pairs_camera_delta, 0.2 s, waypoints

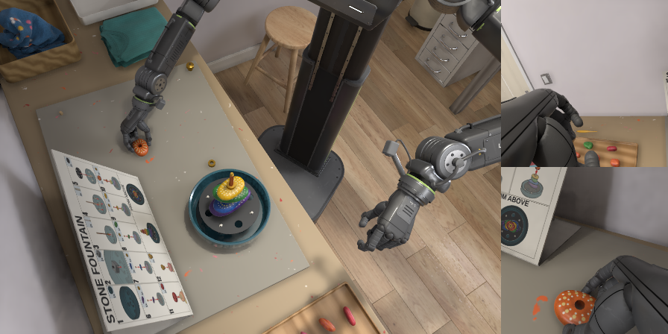R -332 -63 1193, 17 81 57, -88 38 -28, 24, tips 13 14 104, 13 64 105, 6 37 58, -8 34 52, -17 33 47. L 199 127 733, -56 51 65, 28 -62 73, 20, tips 13 -16 91, 14 -62 91, 5 -37 62, -9 -34 56, -18 -33 50. Base. Camera 1068, 7 -47 -88

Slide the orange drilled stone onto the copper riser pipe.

R: position x=+20 y=-7 z=-31 rotation rx=+0.5 ry=-2.3 rz=-4.5 grip=-15 thumb thumb_x=+1 thumb_y=+18 thumb_z=-4 index index_x=+2 index_y=-19 index_z=-4 middle middle_x=+0 middle_y=+0 middle_z=-4 ring ring_x=-1 ring_y=+0 ring_z=-3 little little_x=+0 little_y=+0 little_z=-3 | L: position x=+0 y=+1 z=+0 rotation rx=+0.3 ry=+0.3 rz=+0.8 grip=+1 thumb thumb_x=+0 thumb_y=+1 thumb_z=+0 index index_x=+0 index_y=+1 index_z=+0 middle middle_x=+0 middle_y=+0 middle_z=+0 ring ring_x=+0 ring_y=+0 ring_z=+0 little little_x=+0 little_y=+0 little_z=+0 | base forward=+0 left=+0 turn_left=+0.0
